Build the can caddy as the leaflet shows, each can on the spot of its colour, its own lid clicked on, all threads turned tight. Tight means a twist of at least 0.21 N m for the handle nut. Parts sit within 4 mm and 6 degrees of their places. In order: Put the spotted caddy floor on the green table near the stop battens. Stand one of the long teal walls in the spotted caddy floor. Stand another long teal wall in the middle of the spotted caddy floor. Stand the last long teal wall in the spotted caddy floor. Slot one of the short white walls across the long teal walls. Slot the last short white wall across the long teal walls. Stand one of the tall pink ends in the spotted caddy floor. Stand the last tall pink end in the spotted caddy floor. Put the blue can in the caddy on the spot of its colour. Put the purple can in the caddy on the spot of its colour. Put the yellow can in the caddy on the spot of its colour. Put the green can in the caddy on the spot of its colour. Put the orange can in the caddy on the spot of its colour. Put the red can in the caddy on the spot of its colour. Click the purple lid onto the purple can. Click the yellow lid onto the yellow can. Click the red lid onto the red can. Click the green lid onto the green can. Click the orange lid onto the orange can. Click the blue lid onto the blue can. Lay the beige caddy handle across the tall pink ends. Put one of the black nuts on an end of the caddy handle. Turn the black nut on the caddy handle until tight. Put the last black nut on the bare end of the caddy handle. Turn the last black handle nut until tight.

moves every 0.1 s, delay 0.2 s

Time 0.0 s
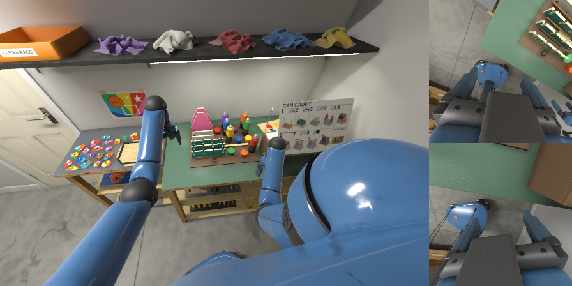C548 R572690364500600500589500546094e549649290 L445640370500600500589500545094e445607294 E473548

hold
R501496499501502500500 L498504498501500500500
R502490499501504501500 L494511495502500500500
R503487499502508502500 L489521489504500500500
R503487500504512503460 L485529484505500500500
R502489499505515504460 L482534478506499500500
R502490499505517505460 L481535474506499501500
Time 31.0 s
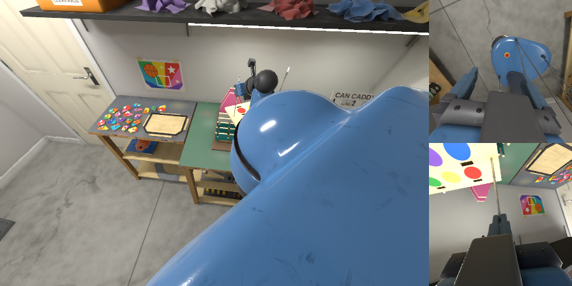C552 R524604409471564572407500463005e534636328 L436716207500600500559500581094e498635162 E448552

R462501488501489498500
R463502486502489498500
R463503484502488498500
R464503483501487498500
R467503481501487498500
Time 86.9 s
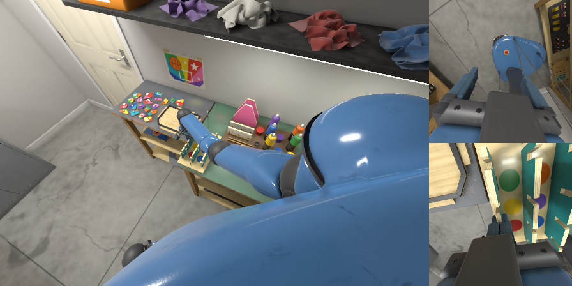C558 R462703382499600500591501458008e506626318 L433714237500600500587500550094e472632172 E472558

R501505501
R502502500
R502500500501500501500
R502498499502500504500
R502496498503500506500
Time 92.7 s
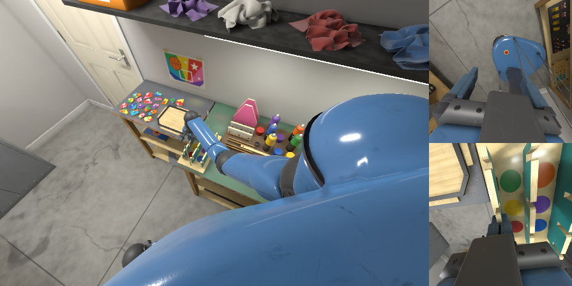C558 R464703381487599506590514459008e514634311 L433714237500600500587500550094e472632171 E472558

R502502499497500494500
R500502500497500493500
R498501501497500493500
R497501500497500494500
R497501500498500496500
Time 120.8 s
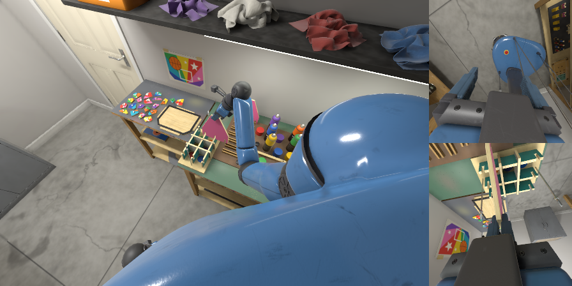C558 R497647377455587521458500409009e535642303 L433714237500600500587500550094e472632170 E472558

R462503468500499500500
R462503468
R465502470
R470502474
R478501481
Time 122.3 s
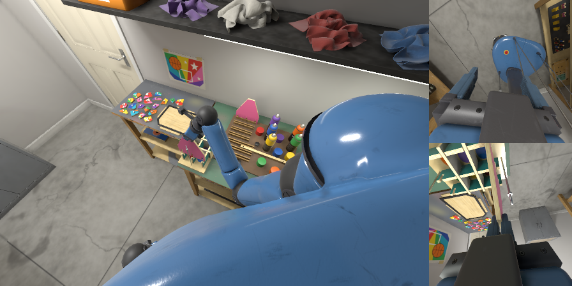C558 R466653352454586521459500409009e529647285 L433714236500600500587500550094e472632170 E472558

R500519499
R500516499
R500511500
R500508500
R501506500
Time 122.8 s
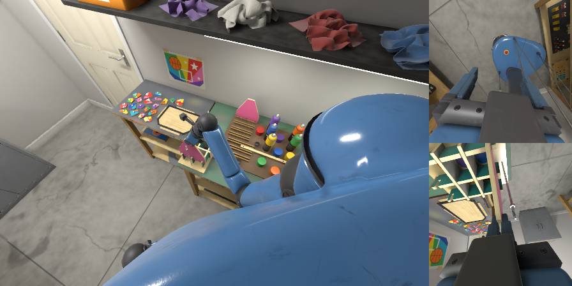C558 R466661352454586521459500409009e531648281 L433714237500600500587500550094e472632170 E472558

R500503500
hold
hold
R500505500
R500512500
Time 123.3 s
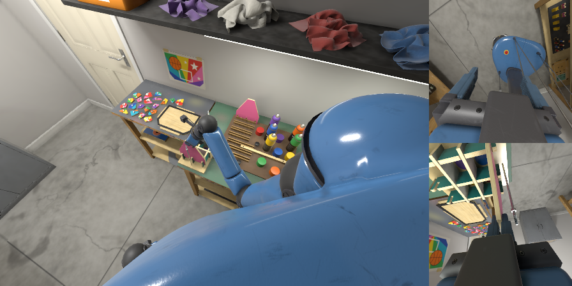C558 R466663352454586521459500409009e532648280 L433714237500600500587500550094e472632170 E472558

R501513499
R501511499
R500508500
R500505500500500500510
R500503500500500500506
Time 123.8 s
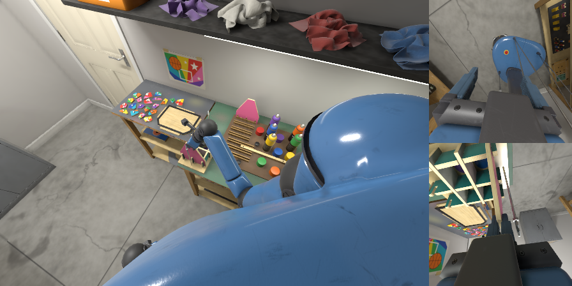C558 R466669352454586521459500409009e533649278 L433714237500600500587500550094e472632170 E472558

hold
hold
hold
hold
hold
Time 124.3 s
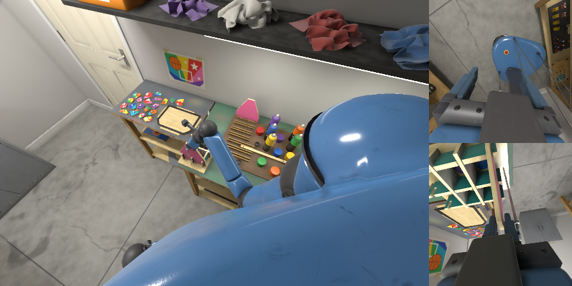C558 R466670352454586521459500409015e533649278 L433714236500600500587500550094e472632170 E472558

hold
hold
R500490500
R501480501
R505474504
R510472509
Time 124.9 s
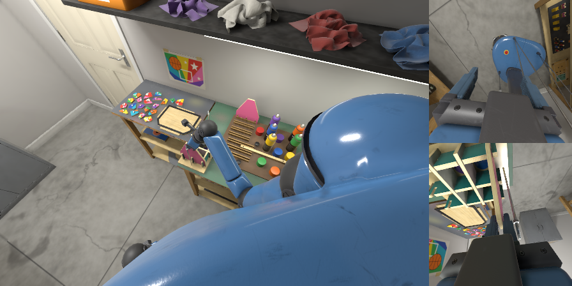C558 R466668352454586521459500409015e533649278 L433714237500600500587500550094e472632170 E472558

R521475520
R532482529499500499514
R537488534
R539491536500500500500
R539491536
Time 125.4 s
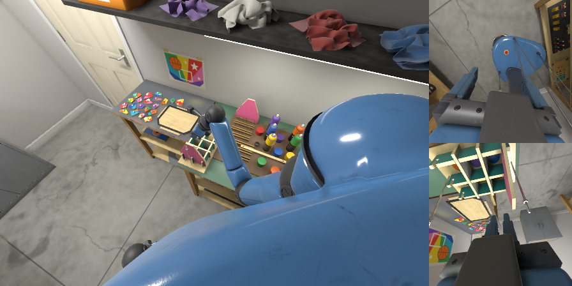C558 R478655363454587520459499409015e531646290 L434714237500600500587500550094e472632171 E472558

R539491536
R539491536
R538491536
R538491535
R539491536
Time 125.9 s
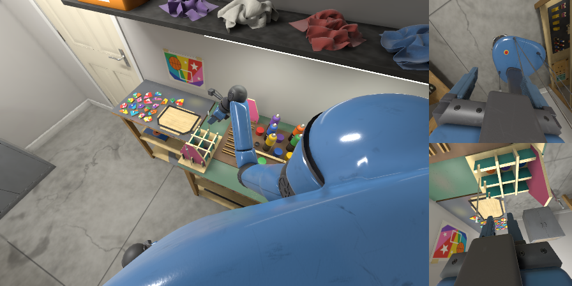C558 R497650381454586520459499409029e535642302 L433714237500600500587500550094e472632170 E472558

R539491536
R539491535
R539491535
R538491535
R538491536
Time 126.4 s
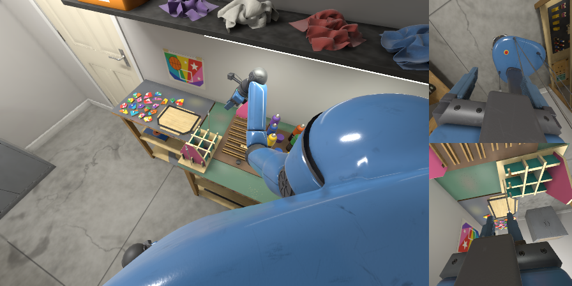C558 R522645403454586520459499409029e545630322 L433714236500600500587500550094e472632170 E472558

R539491536500501499500
R539491536
R538491535
R535491533
R532492529
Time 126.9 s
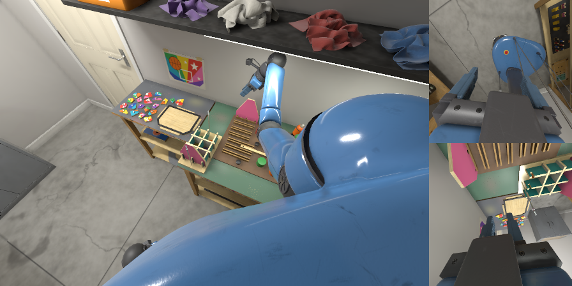C558 R541641421454587520458499409029e554617335 L433714236500600500587500550094e472632170 E472558

R524494522
R515496514
R507498507
hold
hold
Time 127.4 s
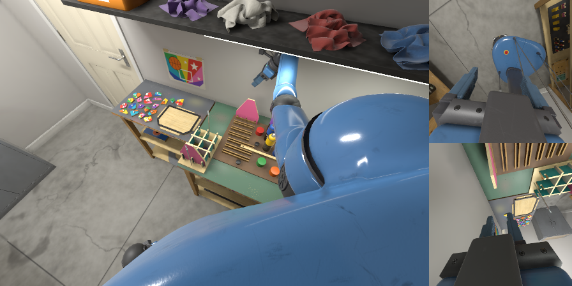C558 R557637434454587520458499409029e563596346 L433714236500600500587500550094e472632170 E472558

hold
hold
hold
R500502500 L500502500
R500507500e500508500 L500507500e500507500
R499514500e500517500 L500514500e500516500
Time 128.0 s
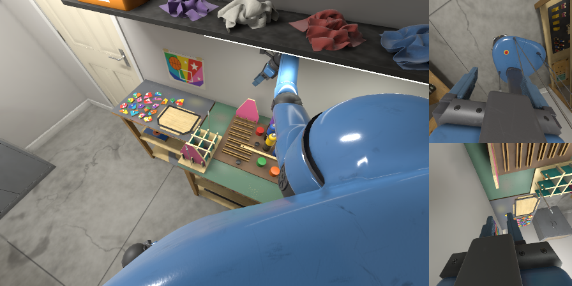C558 R557637435455587520458500409029e563595346 L433714237500600500587500550094e472632170 E472558

R499521500e500522500 L500521500e500521500
R500525500e500523499 L500526500e500522501
R501526500e500523499 L500526500e500522501
R501523500e500522500 L500522500e500521500
R500521500e500521500 L500521500e500521500
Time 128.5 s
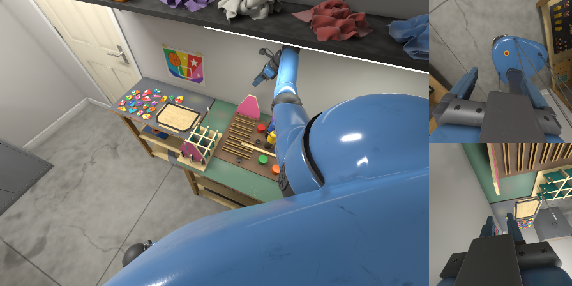C558 R557639435455587520458500409029e563597346 L433716236500600500587500550094e472634171 E472558

R500519500e500521500 L500520499e500520500
R499519500e500521500 L500519500e500520500
R500518500e500521500 L500519500e500520500
R500515500e500521500 L500515500e501520499
R500509500e500514500 L500508500e501513499
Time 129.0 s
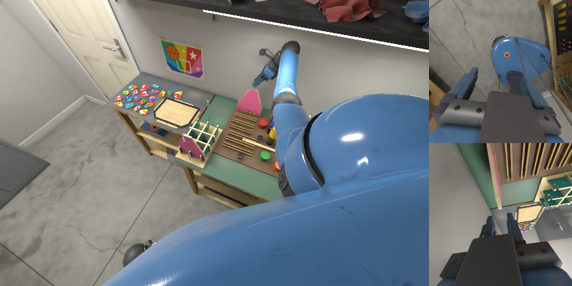C558 R557639435455587521458500409029e563597346 L433715237500600500587500550094e472634171 E472558

hold
hold
hold
hold
R500500500
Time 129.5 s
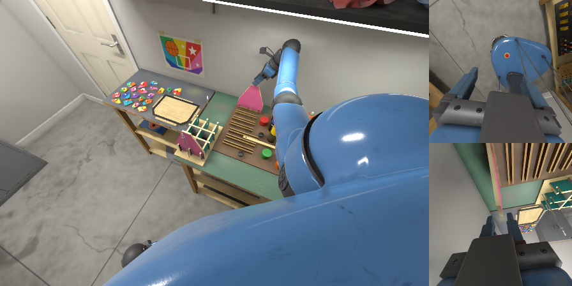C558 R557637435455587521458500409029e563595347 L433714237500600500587500550094e472632170 E472558

R500504500
R499511500501500500500
R499516500
R499517500
R500513500
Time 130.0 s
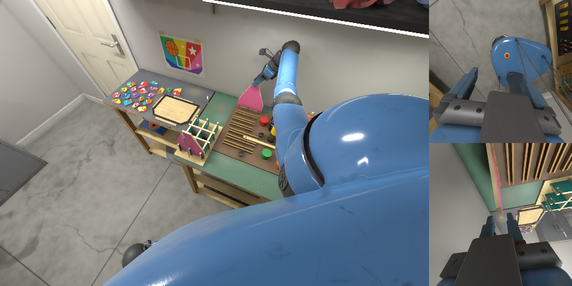C558 R557640435455587521458500409029e563597346 L433714237500600500587500550094e472632170 E472558

R500506500
hold
hold
R500500499500500500471
hold
hold
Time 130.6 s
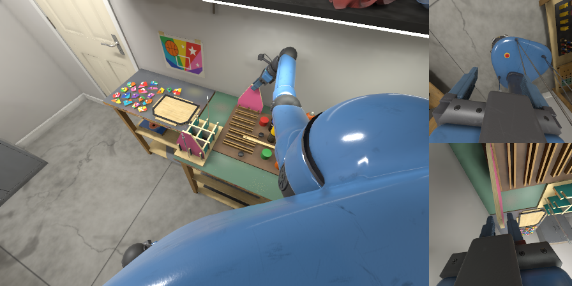C558 R557645435455587521458500409029e563597346 L433714237500600500587500550094e472632170 E472558

hold
hold
hold
hold
hold
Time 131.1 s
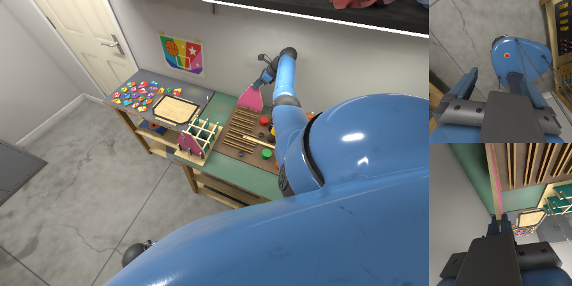C558 R557645435455587521458500409009e563597346 L433714237500600500587500550094e472632170 E472558

R500498500 L500498500
R500492500e500492500 L500493500e501493500
R500484500e500483500 L500485499e501484500
R500477500e500478500 L500479499e500479500
R500473499e500478500 L500474500e500478499
R500474499e500479500 L500475500e500479500
R500477499e500479500 L500478500e501479500
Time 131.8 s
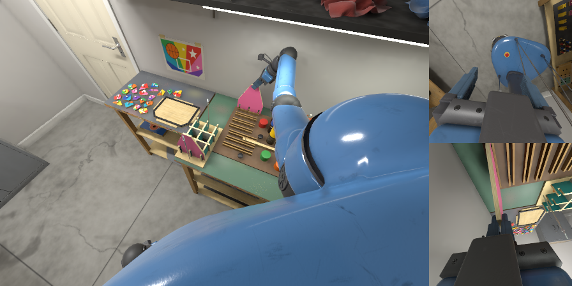C558 R557644435455587521458500409009e563597346 L433713236500600500587500550094e472632170 E472558

R500479500e500479500 L500479500e501479500
R500479500e500479500 L500480500e500480500
R500479500e500480500 L500481500e500480500
R500479499e500480500 L500480500e500480500
R500483499e500480500 L500483499e500480501
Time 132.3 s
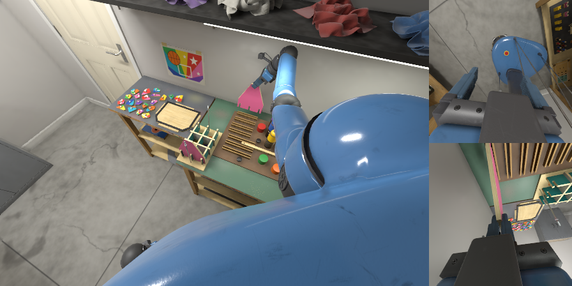C558 R557643435455587521458500409009e563597346 L433712236500600500587500550094e472632170 E472558

R500490499e500484500 L500490499e500485502
hold
hold
hold
L500499500
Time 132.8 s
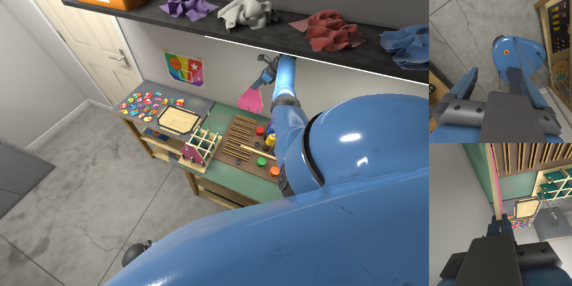C558 R557645435455587521458500409009e563598346 L433714237500600500587500550094e472633170 E472558

R500498500
R495498500
R486498501501499501500
R475498502502499501500
R463498503503499501500
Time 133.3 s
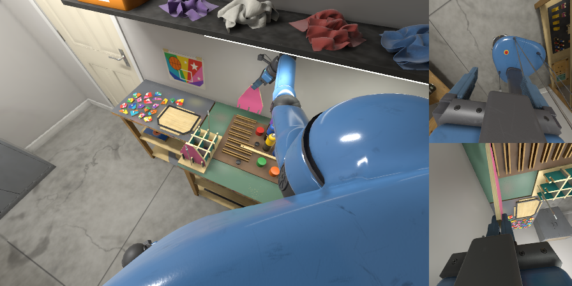C558 R556645435455587521458500409009e562598346 L433714236500600500587500550094e472632170 E472558

R453498503504498501500
R448497501504497501500
R446495497504497501500
R446494494504498502500
R447494491503498503500
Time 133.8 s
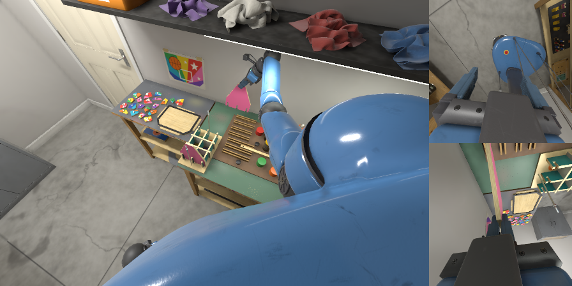C558 R535644437453585525461505408009e552605344 L433714236500600500587500550094e472632170 E472558

R448494488503498503500
R449494484503498503500
R450493481503498503500
R451492477502498503500
R453492474502498503500
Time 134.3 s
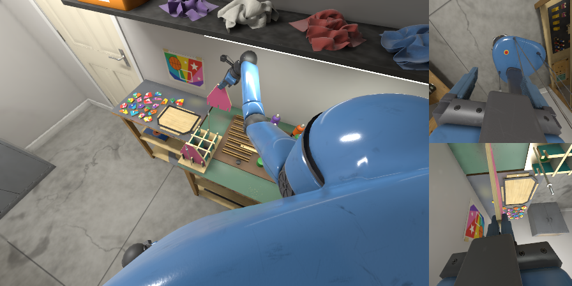C558 R505641431448581528464509407009e538615338 L433714236500600500587500550094e472632170 E472558

R456493471502498504500
R458493467501498504500
R463494465500498503500
R472496465
R486501468498500500500
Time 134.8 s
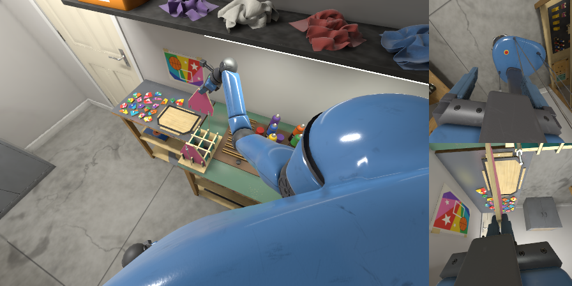C558 R477637414442576529467511406009e527626325 L433714236500600500587500550094e472632170 E472558

R505509474495502498500
R522516481492504495500
R533521486491506493500
R533521490492505493500
R524517493495503495500
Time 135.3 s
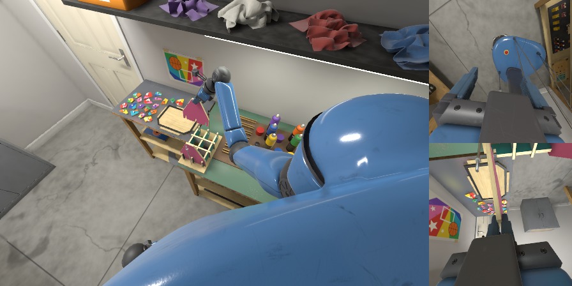C558 R478642400447581524464504407009e528633318 L434714237500600500587500550094e472632170 E472558

R514511497497502497500
hold
R500500499
hold
hold
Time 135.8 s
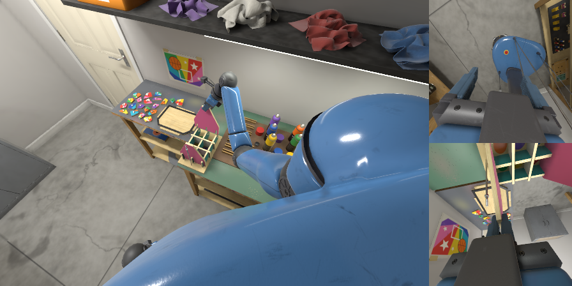C558 R487649397453586520459500409009e530634316 L433714236500600500587500550094e472632170 E472558

R501504500500501499500
R501509500500502498500
R500511500
R500513500
R500517499
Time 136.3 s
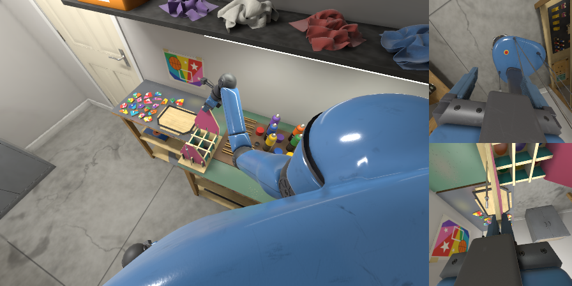C558 R487651397455587521458500409009e529635315 L433714236500600500587500550094e472632170 E472558

R500519499
R500516500
R501511500
R501508500
R500506499
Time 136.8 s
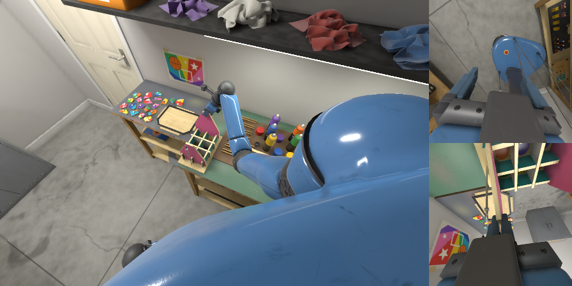C558 R487660397455587521458500409009e530637312 L433714236500600500587500550094e472632170 E472558

R500503500
hold
hold
R500505500
R500511500
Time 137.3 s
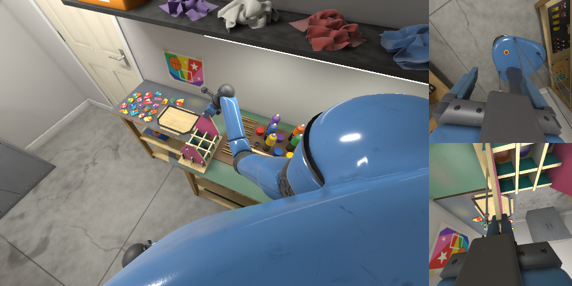C558 R487663397455587521458500409009e530637311 L434714236500600500587500550094e472632170 E472558

R501513500
R501511500
R501508500
R500506500500500500510
R500503500500500500506
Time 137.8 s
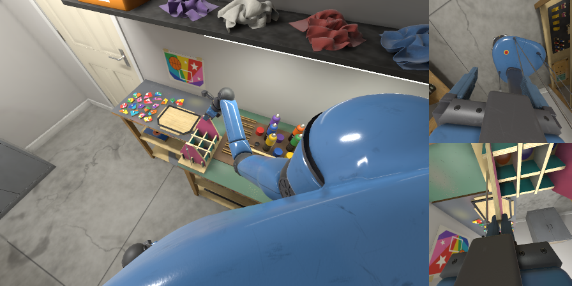C558 R487669397455587521458500409009e531638310 L433714237500600500587500550094e472632170 E472558

hold
hold
hold
hold
hold
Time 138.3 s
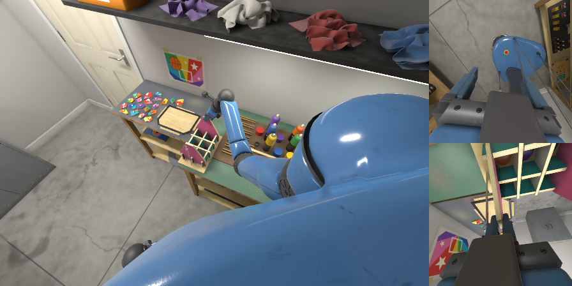C558 R487670397455587521458500409019e531638310 L433714237500600500587500550094e472632171 E472558

hold
hold
hold
hold
R500490500
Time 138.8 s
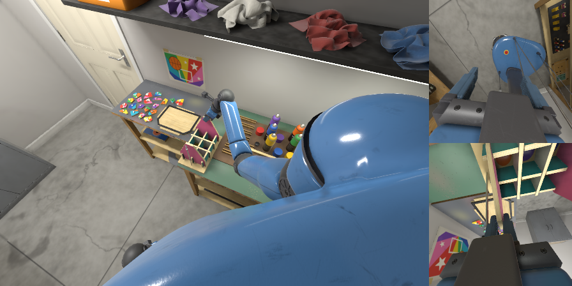C558 R487670397455587521458500409015e531638310 L433714237500600500587500550094e472632170 E472558

R501480500
R503472501500499499500
R508470503500497498500
R520475507499493497500
R534486511497489495540
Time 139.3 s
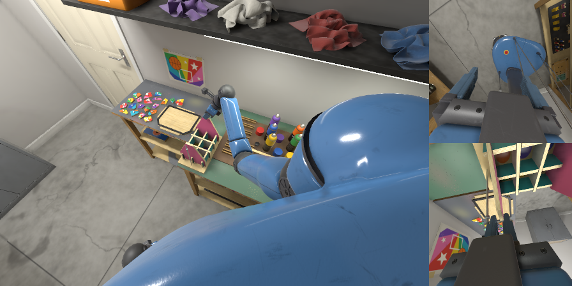C558 R488663397455587521459500409015e531637311 L433714236500600500587500550094e472632170 E472558

R544499515497486493540
R549510517498484492540
R550517517498484492540
R548519516499484492540
R542522514500486492535
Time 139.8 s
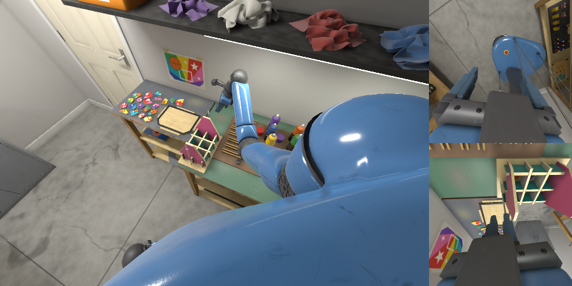C558 R507658404462592508480500402015e536629324 L433714236500600500587500550094e472632170 E472558

R534525511500489493500
R521523507500493496500
R509518504501497498500
R503510501
hold
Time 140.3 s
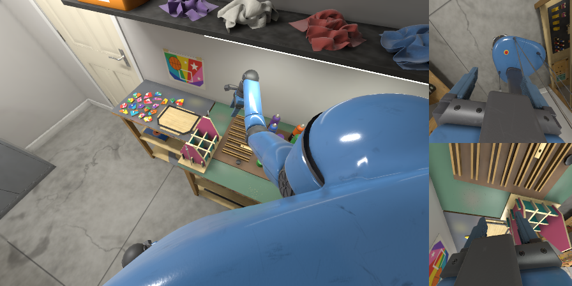C558 R527670411472596499503499400062e542622332 L433714237500600500587500550094e472632170 E472558

hold
hold
B499499499
B496495493
B489488481
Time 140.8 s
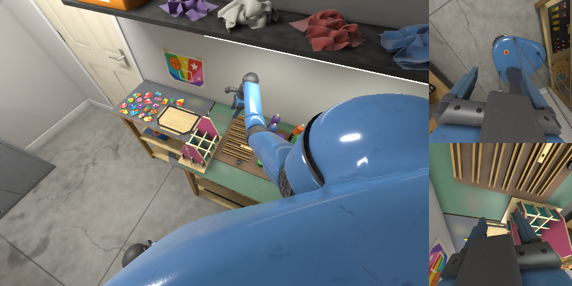C558 R528673411473596499504500400062e542622332 L433714237500600500587500550094e472632170 E472558

B482481469
B476476461
B474474457
B474474458
B478478463
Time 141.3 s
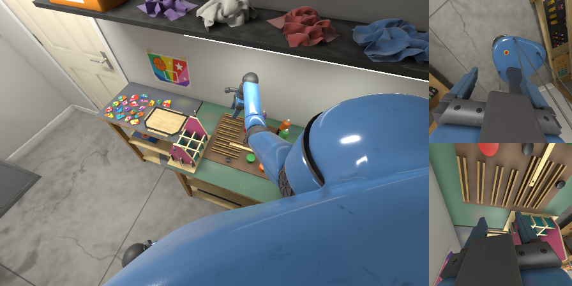C558 R529673411474596499504500400062e544622331 L434714236501600500587500550094e474632170 E472558

B484484473
B492492485
hold
hold
hold
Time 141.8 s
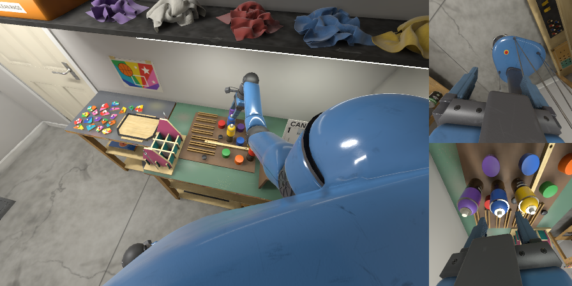C558 R527673411472596500503501400062e540622332 L433714237499600500587500550094e470632171 E472558

hold
hold
hold
hold
hold
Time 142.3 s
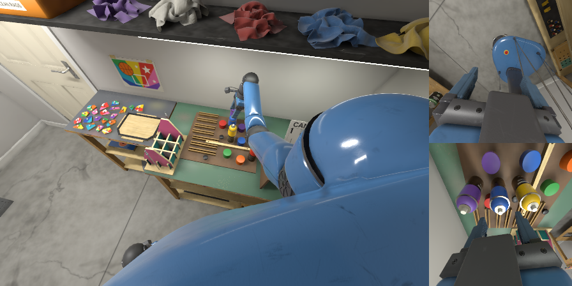C558 R528673411473596499504500400062e543622331 L434714236500600500587500550094e472632170 E472558

hold
hold
R499506500
R499514500
R499520500
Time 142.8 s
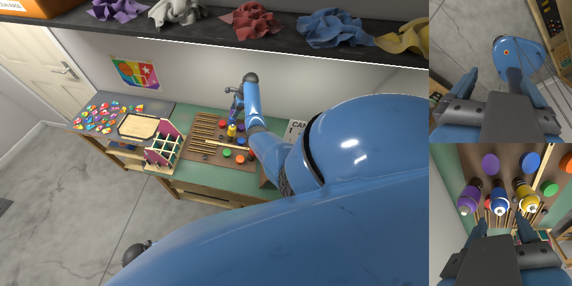C558 R528673411473596499503500400062e543622331 L434714236500600500587500550094e472632170 E472558

R497523500
R497525500
R499525500500499500500
R500520501
R501515501
